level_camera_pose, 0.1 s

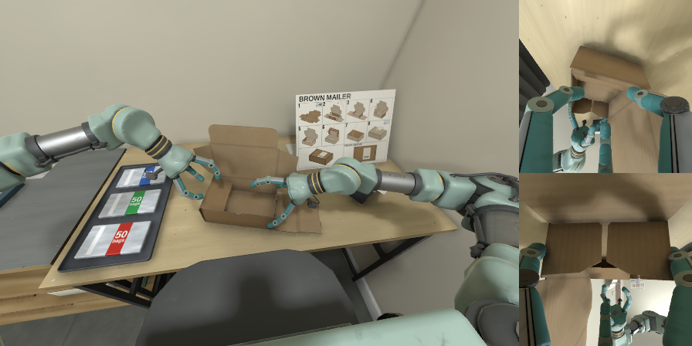R 25 453 336, -80 57 16, -45 -41 -79, 142, tips 0 -93 140, 76 49 141, -55 32 150. L -167 405 351, 51 86 3, -59 32 74, 70, tips 0 43 146, 37 -22 146, -37 -21 146. Base. Camera 531, 0 72 70, 100 0 0
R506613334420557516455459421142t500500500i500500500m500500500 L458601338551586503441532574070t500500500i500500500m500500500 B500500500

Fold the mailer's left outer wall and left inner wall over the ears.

R506613334420557516455459421131t499519507i483479509m506497501 L459602339556583496430549552071
